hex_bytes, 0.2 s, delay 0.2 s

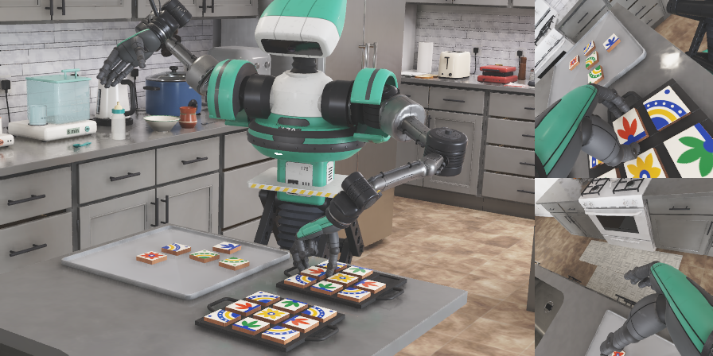R -344 212 2123, -10 59 -80, -89 31 34, 96, tips 15 -12 123, 21 106 124, 4 106 125, -13 107 122, -28 104 102. L 124 605 1840, -1 100 0, 82 1 -57, 48, tips 15 -15 124, 24 -79 125, 6 -79 126, -10 -42 56, -22 -42 51. Base. Camera 632, 1 21 98, 100 -3 0

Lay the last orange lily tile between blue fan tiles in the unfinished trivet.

8008008008008008000008008008008008008008008008008008008008008008008007D97828008008007738008008008008008008008008008027FD81B7FA801810800800800
